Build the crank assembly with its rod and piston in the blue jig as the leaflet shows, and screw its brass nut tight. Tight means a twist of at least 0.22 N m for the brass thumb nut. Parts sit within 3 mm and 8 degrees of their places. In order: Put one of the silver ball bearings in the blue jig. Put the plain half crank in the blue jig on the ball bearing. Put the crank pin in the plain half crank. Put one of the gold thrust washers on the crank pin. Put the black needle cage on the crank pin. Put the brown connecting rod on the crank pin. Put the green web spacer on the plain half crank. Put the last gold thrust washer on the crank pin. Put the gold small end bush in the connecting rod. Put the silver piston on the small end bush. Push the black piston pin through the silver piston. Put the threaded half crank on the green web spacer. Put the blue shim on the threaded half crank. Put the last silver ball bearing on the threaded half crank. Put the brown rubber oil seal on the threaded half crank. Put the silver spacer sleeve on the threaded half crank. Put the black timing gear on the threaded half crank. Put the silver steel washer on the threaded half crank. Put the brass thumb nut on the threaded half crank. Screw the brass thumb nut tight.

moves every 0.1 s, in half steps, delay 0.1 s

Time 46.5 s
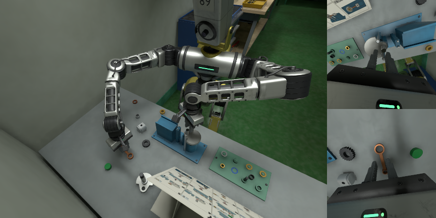C548 R441679341500600500432500427026e436605411 L522648349500600500455500589022e592578340

L583530464500488500500
L589532461500488500500
L589534461501488498500
L589534461501486498500
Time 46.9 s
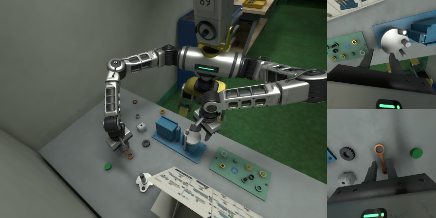C548 R441679341500600500432500427026e436605411 L538654342500600499448500586045e608580338

L589536461500486500500e582520510
L588538463500488500500
L586538462500488500500
L586540462501486498500
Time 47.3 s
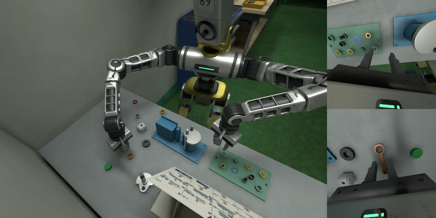C548 R441679341500600500432500427026e436605411 L557661334500600500440500580045e626585339

L586544462501486498500
L585544464498488499500e570544526
L584542463498488499500e562542529
L580540465500488500500e557546530
